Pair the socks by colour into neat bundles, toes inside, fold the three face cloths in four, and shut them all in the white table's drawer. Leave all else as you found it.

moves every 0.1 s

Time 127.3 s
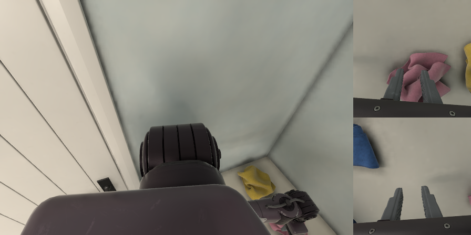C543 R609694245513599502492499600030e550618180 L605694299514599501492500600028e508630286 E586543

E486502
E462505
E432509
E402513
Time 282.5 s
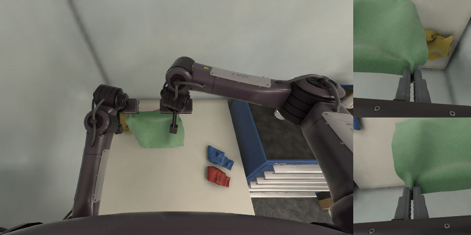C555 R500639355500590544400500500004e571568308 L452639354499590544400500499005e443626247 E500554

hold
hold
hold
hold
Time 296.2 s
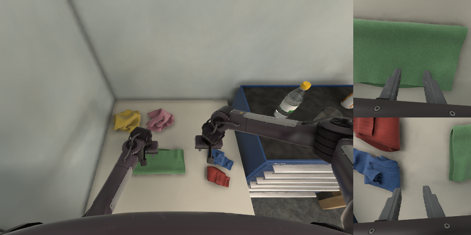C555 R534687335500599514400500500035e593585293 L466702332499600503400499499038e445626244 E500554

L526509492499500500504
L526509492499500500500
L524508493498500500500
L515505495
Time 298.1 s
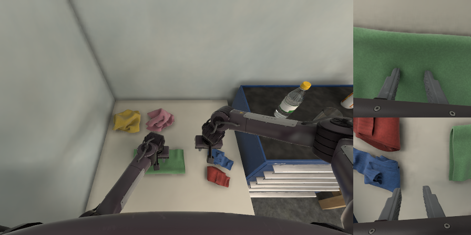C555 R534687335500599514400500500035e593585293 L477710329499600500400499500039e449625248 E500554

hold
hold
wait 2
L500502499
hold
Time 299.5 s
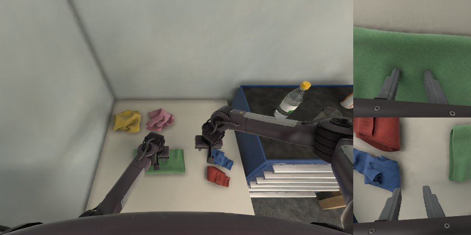C555 R534687335500599514400500500035e593585293 L477711329499600500400499500039e449625249 E500554

hold
hold
hold
L498502498500500500494
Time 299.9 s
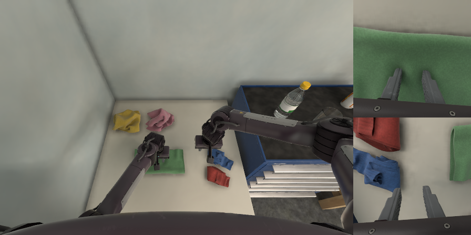C555 R534687335500599514400500500035e593585293 L478711330499600500400499500028e449625249 E500554

hold
hold
hold
L499503498500500500494
hold
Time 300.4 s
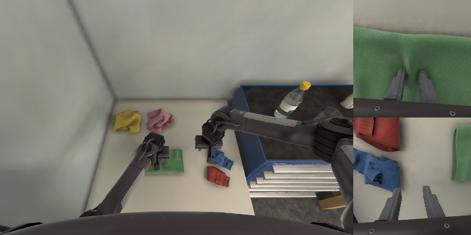C555 R534687335500599514400500500035e593585293 L478711330499600500400499500022e449625249 E500554

L498502498
hold
L498503498500500500493
hold
hold
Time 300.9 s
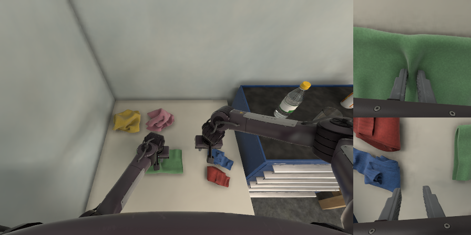C555 R534687335500599514400500500035e593585293 L478711330499600500400499500016e449625249 E500554

L498502498
L499502498500500500494
hold
hold
L498503498
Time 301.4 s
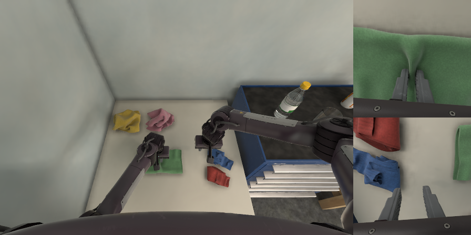C555 R534687335500599514400500500035e593585293 L478711330500600500400500500012e449625248 E500554

L498503498500500500494
L498502498500500500494
hold
L498503498
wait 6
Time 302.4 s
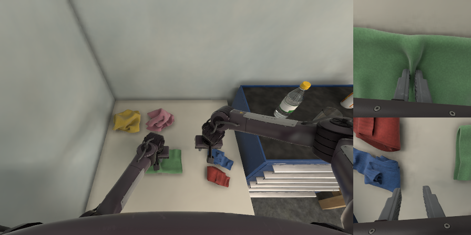C555 R534687335500599514400500500035e593585293 L477711330500600501400500500008e449625248 E500554

L498493497
L498484497501500501500
L499480498
L499478498501500500500
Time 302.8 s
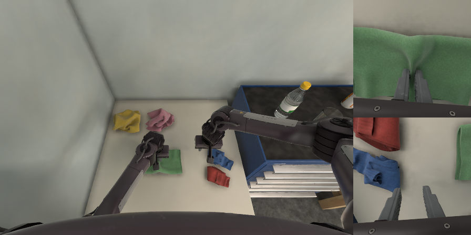C555 R534687335500599514400500500035e593585293 L477705329499600501400499500008e448626245 E500554

L498478498
L498478499501499500500
L498478500502498500500
L498479500502496500500
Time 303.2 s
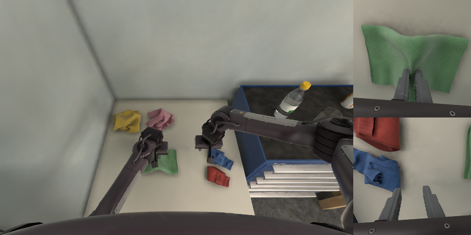C555 R534687335500599514400500500035e593585293 L477696329499600504400499498008e446626242 E500554

L497479499501494499500
L496479500502493499500
L495479500502493500500
L494479500502493500500
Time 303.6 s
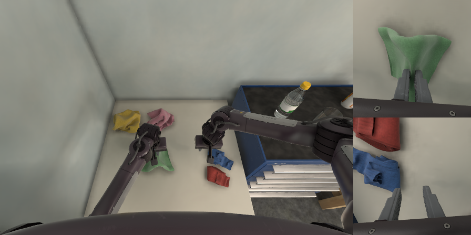C555 R534687335500599514400500500035e593585293 L475686329499600506401500488008e445626240 E500554

L494479500502493499500
L493479500502493499500
L493479501502492500500
L493481501502493500500
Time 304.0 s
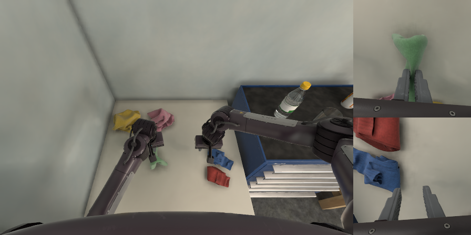C555 R534687335500599514400500500035e593585293 L473677330500600509403502477008e443626239 E500554

L495488500501496500500
hold
hold
hold
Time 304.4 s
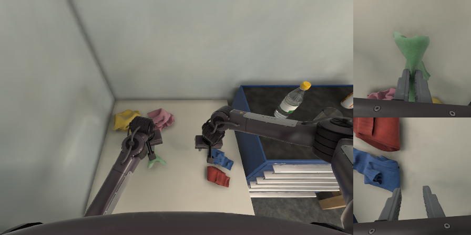C555 R534687335500599514400500500035e593585293 L471674330499599510403502474008e442626239 E500554

hold
hold
hold
hold
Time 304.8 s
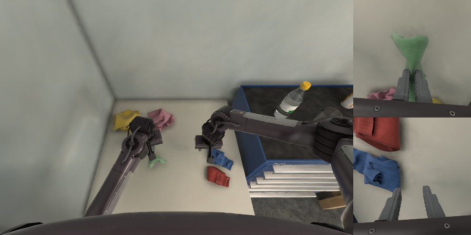C555 R534687335500599514400500500035e593585293 L471674330499599510403502474008e442626239 E500554

hold
hold
hold
hold
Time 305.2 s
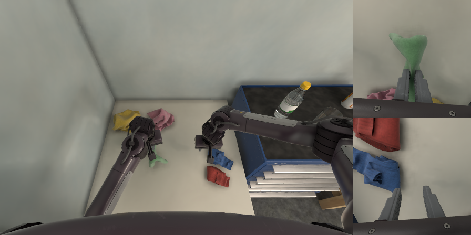C555 R534687335500599514400500500035e593585293 L471674330499599510403502474008e442626239 E500554

hold
hold
hold
hold
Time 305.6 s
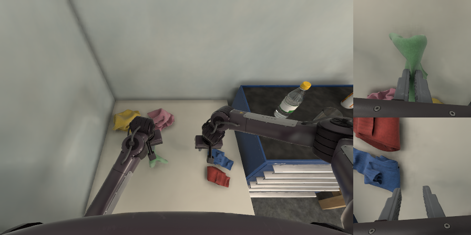C555 R534687335500599514400500500035e593585293 L472674330499599510403502474008e442626239 E500554

hold
hold
hold
hold
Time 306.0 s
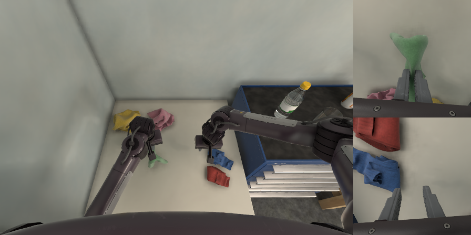C555 R534687335500599514400500500035e593585293 L472674330499599510403502474008e442626239 E500554

hold
hold
hold
hold
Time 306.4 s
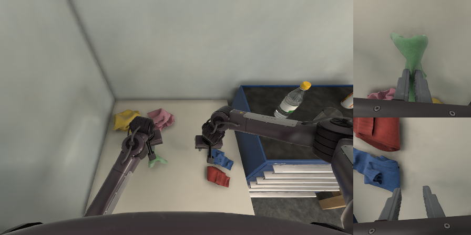C555 R534687335500599514400500500035e593585293 L472674330499599510403502474008e442626239 E500554

hold
hold
hold
hold
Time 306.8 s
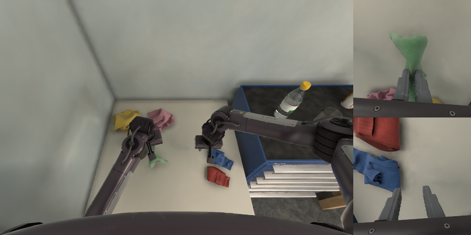C555 R534687335500599514400500500035e593585293 L471674330499599510403502474008e442626239 E500554

hold
hold
L492499502500493499500
L485499506501486498500
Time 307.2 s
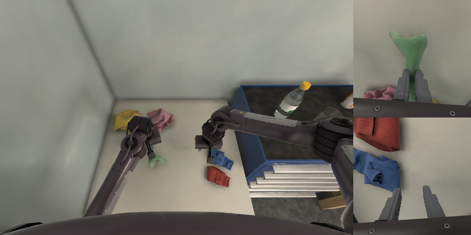C555 R534687335500599514400500500035e593585293 L469674331499599510406503467008e442626239 E500554

L483499507501484498500
L483499506501485498500
L482499507501485498500
L482500507501484499500
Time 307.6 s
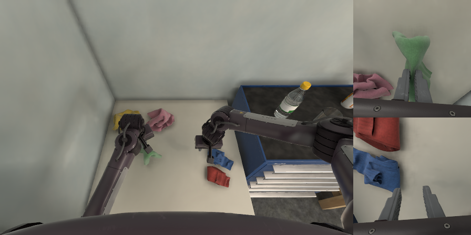C555 R534687335500599514400500500035e593585293 L462674334500599511416506446008e443626239 E500554

L483499507501484499500
L482499506501484498500
L482499506501485498500
L482499506501485499500
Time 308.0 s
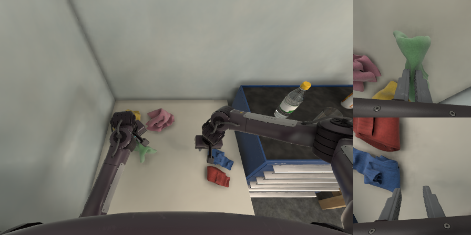C555 R534687335500599514400500500035e593585293 L454674338500599512431509428008e444626241 E500554

L482499507501484499500
L482499507501485498500
L482500507501485498500
L482500506501484498500
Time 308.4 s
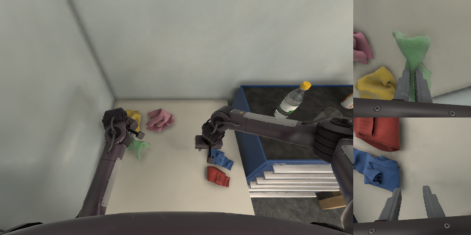C555 R534687335500599514400500500035e593585293 L446674341499599513450511414008e444626244 E500554

L482501506501485498500
L481501507500485498500
L481502507500484498500
L481503506500484498500
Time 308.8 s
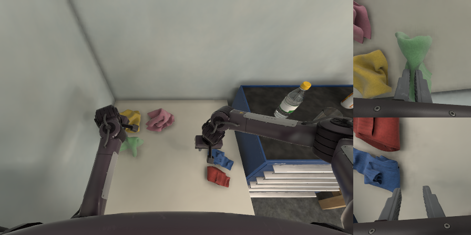C555 R534687335500599514400500500035e593585293 L438676344500599513473513405008e445626247 E500554

L481503506500485498500
L481503507501485499500
L481503507501484499500
L483504505500486498500
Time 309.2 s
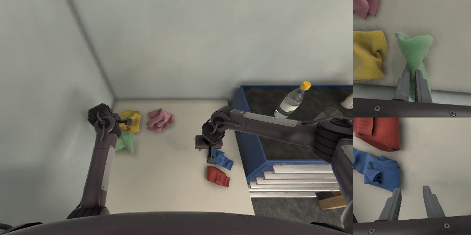C555 R534687335500599514400500500035e593585293 L429677348499599514496513401008e446625252 E500554

L489502503500491499500
hold
hold
hold
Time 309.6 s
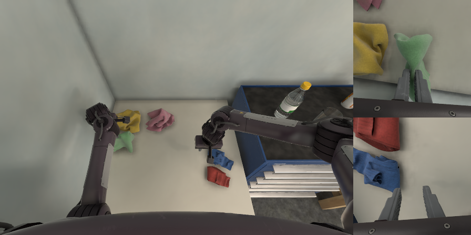C555 R534687335500599514400500500035e594585292 L428678348499599513501513401008e446624254 E500554

hold
hold
hold
hold
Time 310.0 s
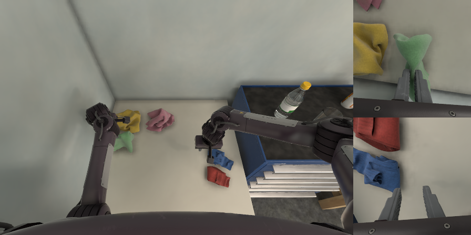C555 R534687335500599514400500500035e593585292 L428678348499599513501513401008e446624254 E500554

hold
Le499501500
hold
L499499499e497501498
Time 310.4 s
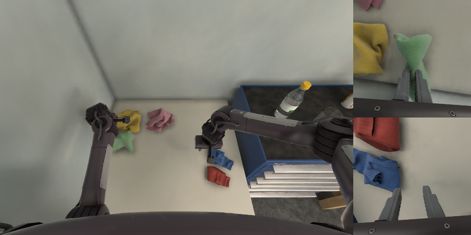C555 R534687335500599514400500500035e594585293 L428678348499599513500513401008e445624253 E500554

Le496500498
hold
L500503495501500499500e500501495
L501509488502500499500
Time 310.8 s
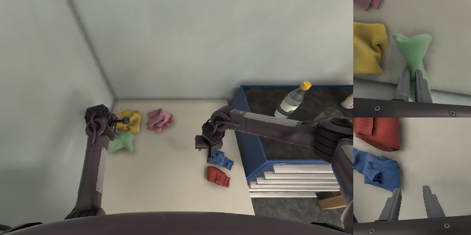C555 R534687335500599514400500500035e594585292 L428679347499599514500514401008e444625250 E500554

L500513483
L500514483502500500500
L500514483502500500500
L500513482502499500500
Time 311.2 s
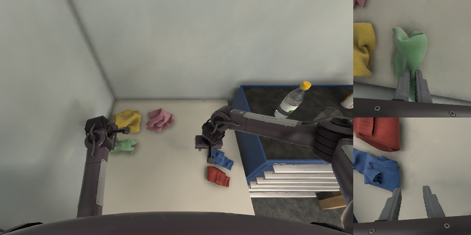C555 R535687335500599514400500500035e594585293 L428685340499599517500517401008e447626243 E500554

L500512482503499500500
L500512482503500500500
L500512482503500500500
L500512482503500500500
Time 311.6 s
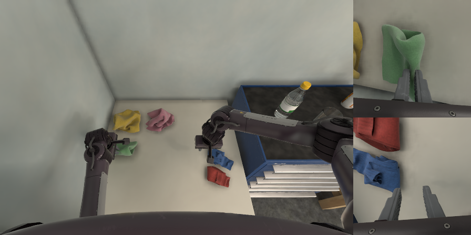C555 R534687335500599514400500500035e593585293 L428691332499598521500521402008e450626234 E500554

L500511482503500500500
L499511481
L500507485502500500500
L500502493
